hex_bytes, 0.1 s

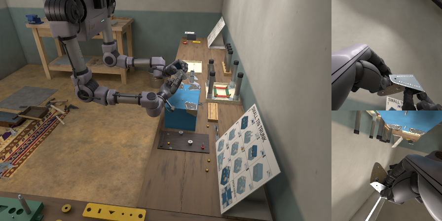R 78 496 1074, 53 -79 30, 19 46 87, 0, tips 15 41 124, 21 54 126, 5 54 125, -12 43 56, -28 40 51. L 94 493 1140, 38 3 -92, -63 74 -23, 0, tips 14 -43 124, 21 -54 125, 5 -54 125, -11 -40 61, -27 -38 55. Base. Camera 1623, 0 55 84, 100 0 0

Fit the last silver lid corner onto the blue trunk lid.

800800800800800800FFF7FE7F27F8800800800800815806800800800800800800800800800800800800FFF8008008008008008008008008008007F37EE7FF7F37E3800800800
